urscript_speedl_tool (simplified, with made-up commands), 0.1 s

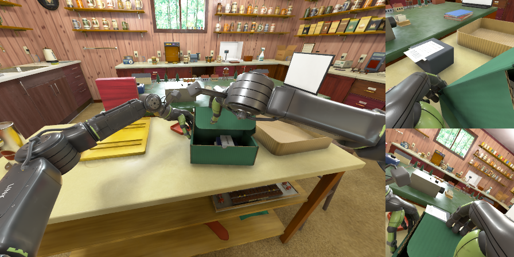R 68 204 437, -15 88 46, 6 -45 89, 50, tips 15 13 124, 21 80 125, 5 76 124, -12 77 120, -27 83 109. L 1 337 529, 53 82 -21, -37 0 -93, 75, tips 14 -5 124, 20 -97 124, 4 -92 126, -12 -90 122, -27 -88 110. Base. Head 10 32. Camera 413, 0 52 85, 100 0 0

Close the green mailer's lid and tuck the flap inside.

right: speedl(in_tool([-0.017, -0.004, 0.093, 0.00, 0.00, 0.00]), a=5)
right: rq_move(116)
right: set_thumb([0.000, 0.000, 0.000])
right: set_index([0.000, 0.000, 0.000])
right: set_middle([0.000, 0.000, 0.000])
right: set_ring([0.000, 0.000, 0.000])
right: set_little([0.000, 0.000, 0.000])
left: speedl(in_tool([0.000, 0.000, 0.000, 0.00, 0.00, 0.00]), a=5)
left: rq_move(70)
left: set_thumb([0.013, 0.002, 0.000])
left: set_index([-0.001, 0.023, 0.000])
left: set_middle([0.000, 0.000, 0.000])
left: set_ring([0.000, 0.000, 0.000])
left: set_little([0.000, 0.000, 0.000])
set_base([0.000, 0.000, 0.00])
set_head([0.00, 0.00])
